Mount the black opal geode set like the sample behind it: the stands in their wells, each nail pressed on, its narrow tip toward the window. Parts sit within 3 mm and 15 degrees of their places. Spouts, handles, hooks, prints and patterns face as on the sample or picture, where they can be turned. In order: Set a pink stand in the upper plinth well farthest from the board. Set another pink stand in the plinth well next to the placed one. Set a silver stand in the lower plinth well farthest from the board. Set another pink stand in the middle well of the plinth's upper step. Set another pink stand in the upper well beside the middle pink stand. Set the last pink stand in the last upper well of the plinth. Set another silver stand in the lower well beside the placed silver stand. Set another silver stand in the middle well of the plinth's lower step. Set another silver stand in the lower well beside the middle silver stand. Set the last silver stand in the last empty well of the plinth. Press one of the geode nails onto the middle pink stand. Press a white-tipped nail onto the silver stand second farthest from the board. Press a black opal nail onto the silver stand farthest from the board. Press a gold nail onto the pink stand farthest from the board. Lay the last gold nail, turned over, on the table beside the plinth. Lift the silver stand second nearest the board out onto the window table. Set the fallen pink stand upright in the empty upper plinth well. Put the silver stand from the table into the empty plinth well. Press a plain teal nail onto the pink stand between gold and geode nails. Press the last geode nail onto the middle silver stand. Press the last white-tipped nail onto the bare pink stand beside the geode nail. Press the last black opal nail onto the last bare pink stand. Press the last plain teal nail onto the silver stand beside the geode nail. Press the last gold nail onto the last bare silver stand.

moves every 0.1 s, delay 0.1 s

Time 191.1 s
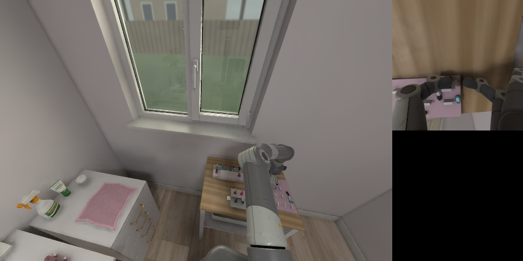C538 R634720388501600502532498595022t500476658i530622659m500521660r470625657e559610337

R502488496
R502487496
R502488496
R502492497
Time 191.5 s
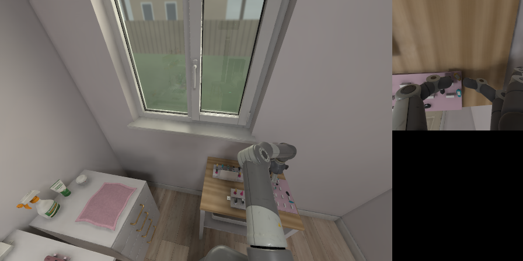C538 R635715386501600502532498595022t500476658i530622659m500521660r470625657e558607336

R501496499
hold
hold
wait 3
R499500501501494500500t500497500m500503500
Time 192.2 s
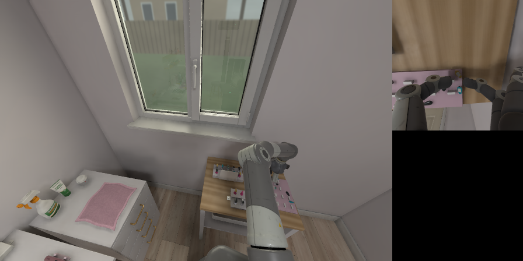C538 R635714386501600502532498595022t500476658i530622659m500521660r470625657e558606336

R499500501502489500500
R499500501502489499500
R498501501502491499500
R498500502501495500500
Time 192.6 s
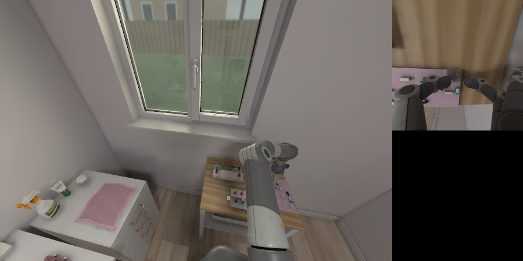C538 R635715387501600505518495598027t500474658i530622659m500524660r470625657e558604336

R500500500500498500500
hold
hold
R499506501t500506500i500503498m500496500
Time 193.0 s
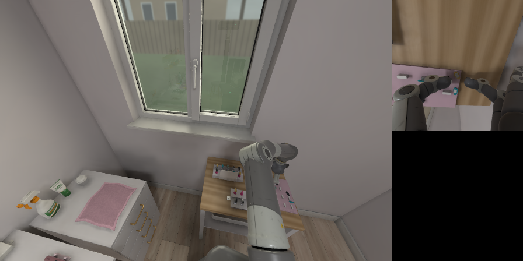C538 R635715387501600505515495599027t500474658i530622659m500524660r470625657e558603335

R499513501t500507500m500495500e501511503
R500515500m500495500e501512503
R500513500m500495500
R500508500t500503500m500495500
